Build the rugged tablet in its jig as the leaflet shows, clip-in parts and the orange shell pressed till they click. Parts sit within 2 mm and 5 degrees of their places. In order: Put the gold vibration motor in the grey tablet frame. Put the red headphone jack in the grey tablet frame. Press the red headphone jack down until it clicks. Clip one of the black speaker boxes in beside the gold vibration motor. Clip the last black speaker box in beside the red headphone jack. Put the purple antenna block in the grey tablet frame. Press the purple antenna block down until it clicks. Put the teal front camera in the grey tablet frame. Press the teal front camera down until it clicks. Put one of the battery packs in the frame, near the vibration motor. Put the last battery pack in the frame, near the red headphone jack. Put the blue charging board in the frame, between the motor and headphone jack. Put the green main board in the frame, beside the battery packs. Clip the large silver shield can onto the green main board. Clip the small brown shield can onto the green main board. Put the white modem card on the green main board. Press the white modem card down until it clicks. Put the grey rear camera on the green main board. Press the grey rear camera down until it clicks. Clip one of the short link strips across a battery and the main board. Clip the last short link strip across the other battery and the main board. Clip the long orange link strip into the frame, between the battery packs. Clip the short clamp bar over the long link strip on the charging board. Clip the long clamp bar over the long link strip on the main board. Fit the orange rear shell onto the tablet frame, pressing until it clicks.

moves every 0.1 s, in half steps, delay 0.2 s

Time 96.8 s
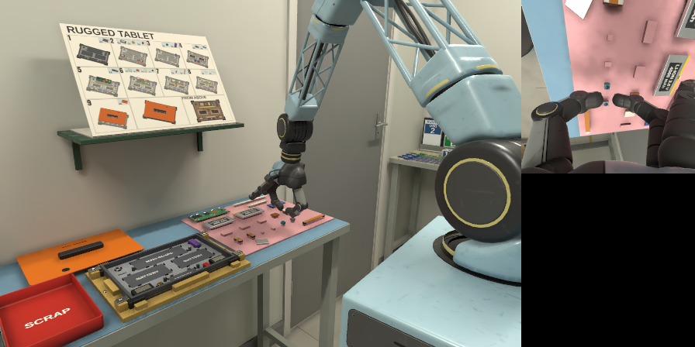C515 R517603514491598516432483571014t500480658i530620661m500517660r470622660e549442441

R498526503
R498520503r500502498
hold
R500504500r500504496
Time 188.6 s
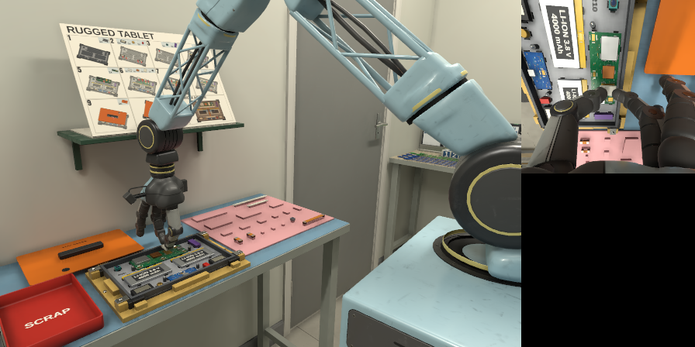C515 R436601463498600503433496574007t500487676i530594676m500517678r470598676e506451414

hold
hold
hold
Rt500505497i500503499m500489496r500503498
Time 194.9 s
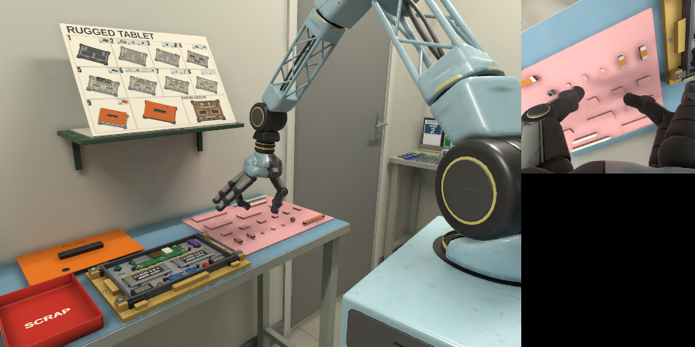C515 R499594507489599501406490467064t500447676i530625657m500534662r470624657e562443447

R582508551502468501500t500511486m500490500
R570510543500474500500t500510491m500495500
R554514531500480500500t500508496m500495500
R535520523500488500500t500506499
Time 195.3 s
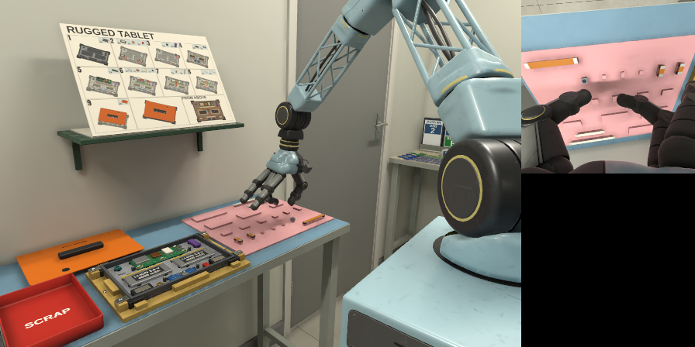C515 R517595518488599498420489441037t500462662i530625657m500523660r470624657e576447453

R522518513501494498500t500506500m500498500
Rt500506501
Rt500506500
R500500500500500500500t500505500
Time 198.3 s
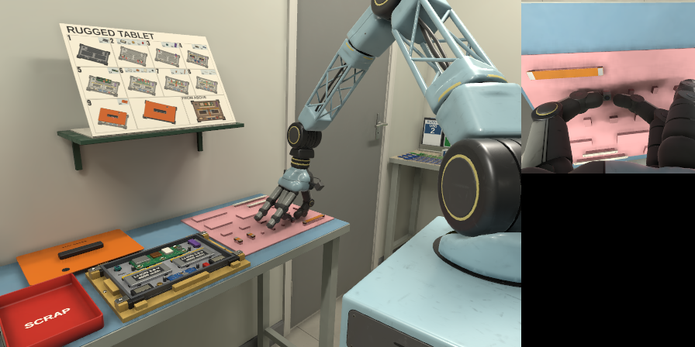C515 R524611523488599498422490439014t500480658i530620661m500517660r470622660e579456462

Rt500499499m500499499
Rt500501498i500504497m500496497r500502498
Ri500501499m500495497r500499501
Rt500503498i500498501r500497502
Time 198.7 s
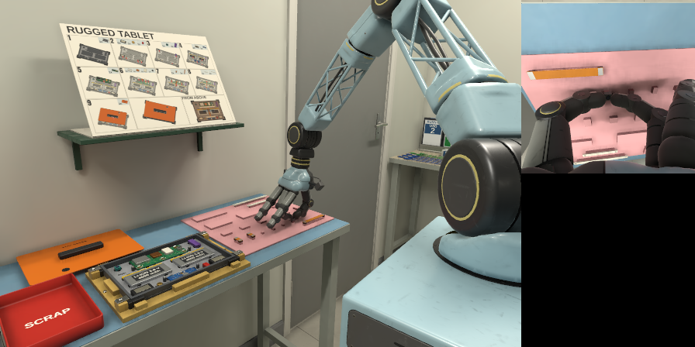C515 R524610523488599498422490439007t500483658i530620662m500513660r470621660e579456462

Ri500495504m500495498r500497503
R501498498i500492506r500495504
R500488500t500504498i500492506m500494497r500492506
R498472499t500505498i500492506m500493497
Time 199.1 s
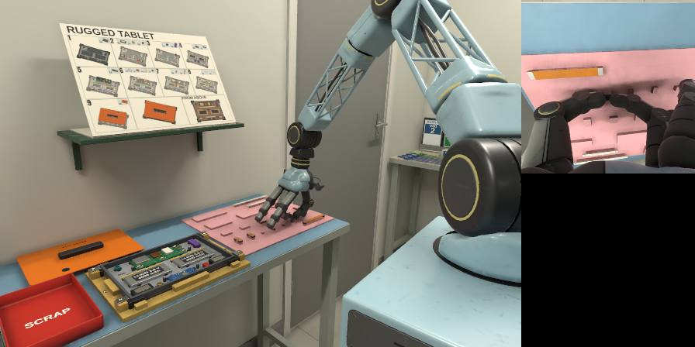C515 R524610523488599498422490439006t500483657i530618663m500513659r470618663e579456462

R484460491i500492505
R466454478i500492505r500495503
R442460464r500495503
R424470451500498500500i500494503r500494503
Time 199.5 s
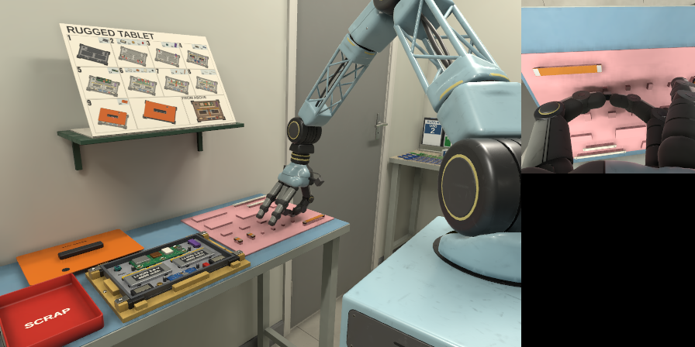C515 R523606522488599499422490439006t500484658i530609669m500513660r470610668e579453459

R413484443r500494503
R407492441498498499500i500496502r500494503
R407498441498496499500i500495502r500494503
R407500441
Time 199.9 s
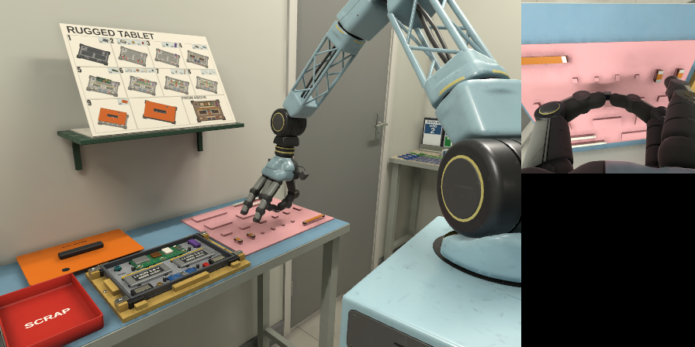C515 R509599513488599499422490438006t500484658i530601674m500513660r470603672e571448453

R407500441499496502500i500496502r500495502
R405500440499496502500
R407500441500496500500
R407500441500496500500
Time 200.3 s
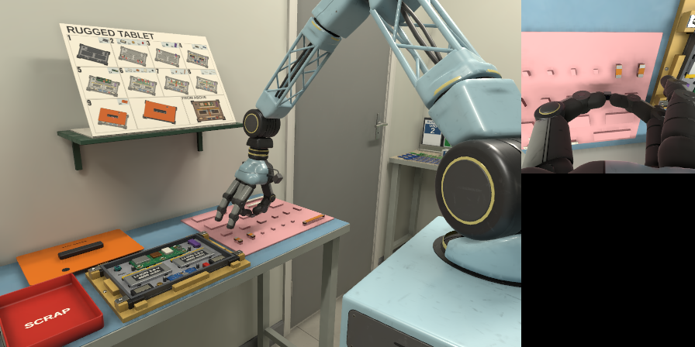C515 R486599499488599497424489436006t500484658i530596676m500513660r470597675e556448449

R407500441
R407500441499496502500
R407502441
R408504440500496500500
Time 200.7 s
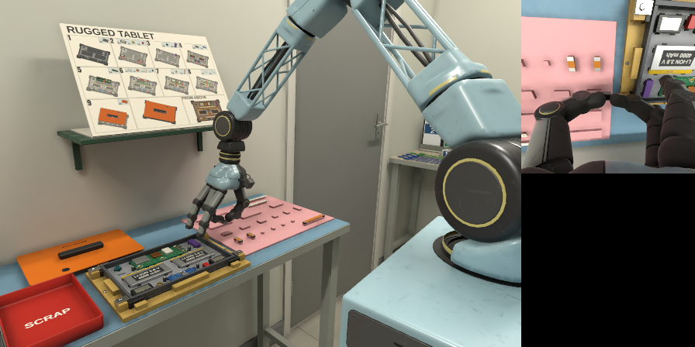C515 R467599486489599497425490434006t500484658i530595676m500513660r470595676e543449445

R413506446
R423508450
R441514463
R460520474
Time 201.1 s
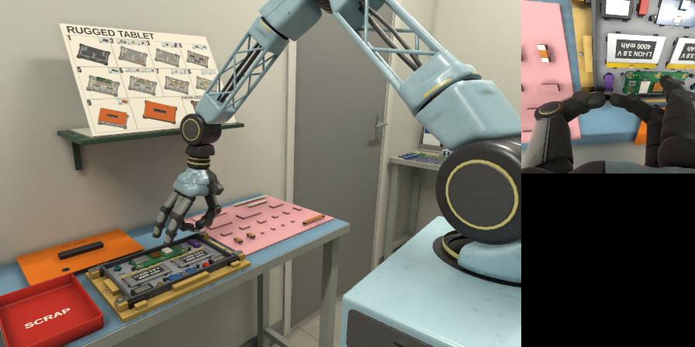C515 R448600474489599497427490433006t500484658i530595676m500513660r470595676e530452441

R476518485
hold
hold
hold
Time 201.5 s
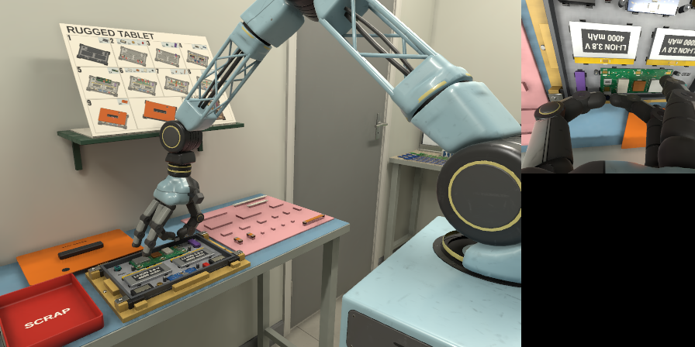C515 R440603469489599496427490433006t500484658i530595676m500513660r470595676e525455441

R500500500500498500500
R500500500i500505497r500506497
Ri500506497
Rr500506497
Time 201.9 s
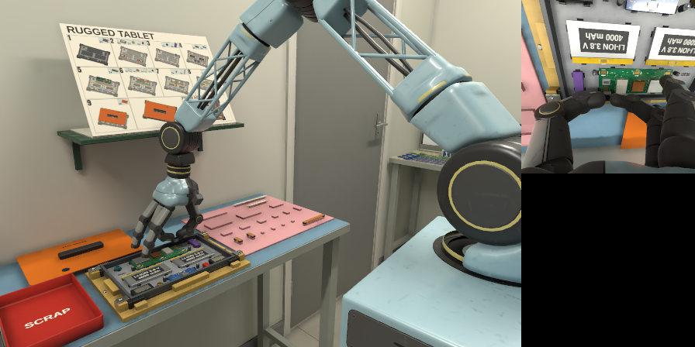C515 R440604469489599496427489432006t500484658i530595676m500513660r470595676e525455441

Ri500506497r500506497
Ri500506497r500506497
Ri500506497r500506497
Ri500505497r500505497
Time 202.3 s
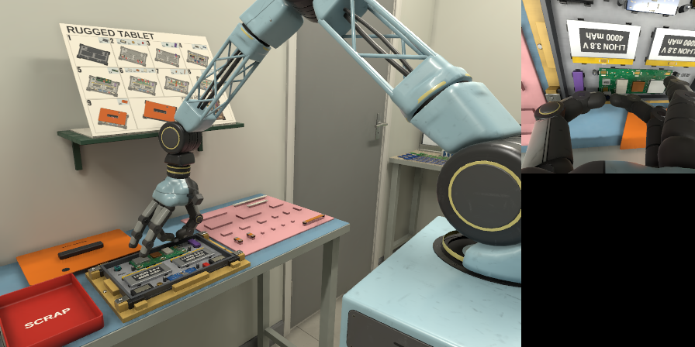C515 R440604469489599496427489432006t500484658i530601673m500513660r470602673e525455441

Ri500505497r500505497
hold
hold
R502506501
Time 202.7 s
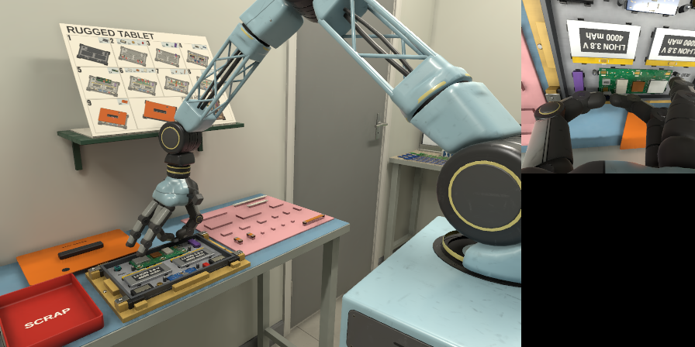C515 R440604469489599496427489432006t500484658i530610669m500513660r470610668e525455441

R502512501
R502516501
R502514501
R502514501
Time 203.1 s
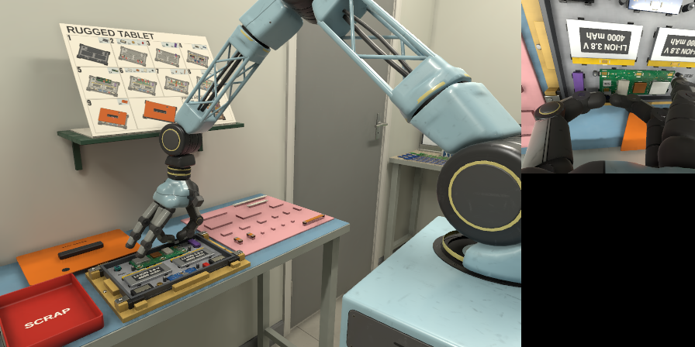C515 R440606470489599496427489432006t500484658i530611668m500513660r470611668e525456441

R500512500
hold
hold
hold
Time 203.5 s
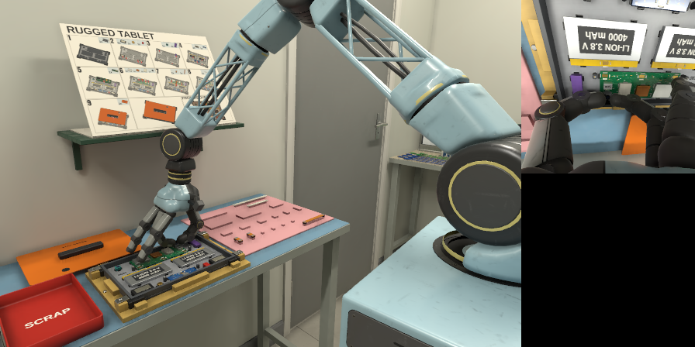C515 R440608470489599496427490432006t500484658i530611668m500513660r470611668e524457442

Rt500503498i500504497m500495497r500504497
Rt500501499i500501499m500498499r500501499
Rt500499500i500499500m500501500r500499501
hold
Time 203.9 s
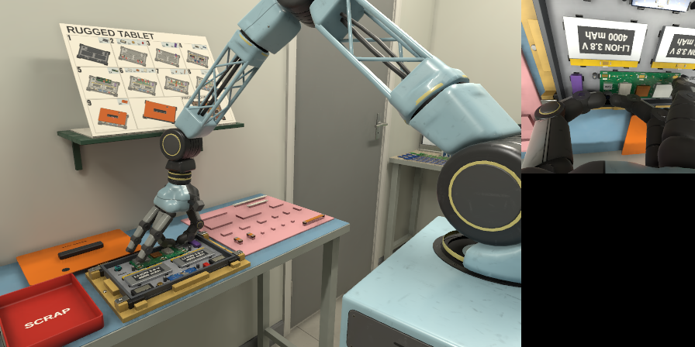C515 R440608470489599496427490432006t500484658i530612667m500513660r470613666e524457442

Rt500498500i500499501m500502500
Rt500497500i500505497m500504500r500504497
Rt500497500i500509494m500504500r500509493
Ri500510492r500511492
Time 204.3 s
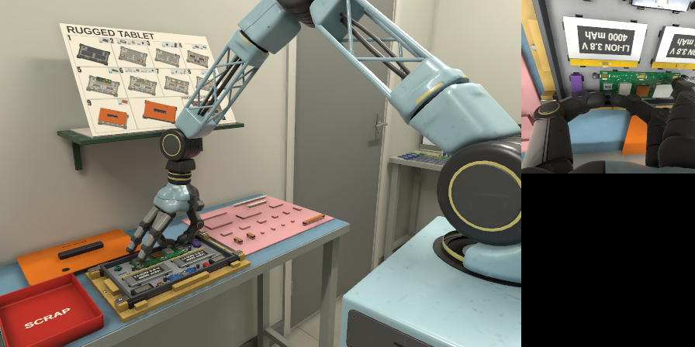C515 R440608470489599496427490432008t500483658i530611668m500514660r470611668e524457442

Ri500508493m500502500r500509493
Rt500499500i500505496r500506495
Ri500503497
hold
